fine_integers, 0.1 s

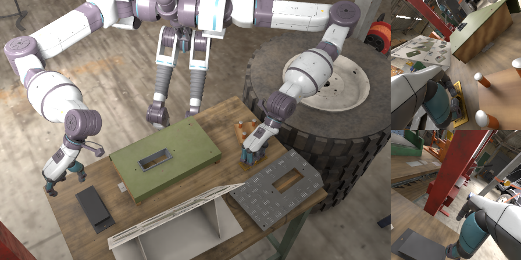R 895 -161 148, 2 -2 -100, 72 -69 2, 49, tips 22 11 153, 22 105 155, 9 54 93. L 592 436 4, 23 13 -96, -76 64 -10, 0, tips 24 -45 132, 28 -68 134, 9 -54 90. Base. Camera 1430 372 1255, -60 -12 -79, -19 98 0
89504,-16149,14795,28729,12186,138,4872,2163,1067,15330,2162,10542,15476,864,5417,9281,59241,43639,361,-12350,25945,246,0,2424,-4500,13228,2804,-6767,13416,866,-5376,8962,0,0,0

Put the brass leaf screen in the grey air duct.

89514,-16132,14795,28728,12186,136,4923,2155,1021,15328,2165,10567,15476,788,5416,9300,59234,43656,1422,-12341,25940,269,0,2497,-4802,13102,2832,-6335,13276,867,-5387,8552,3,-4,-2
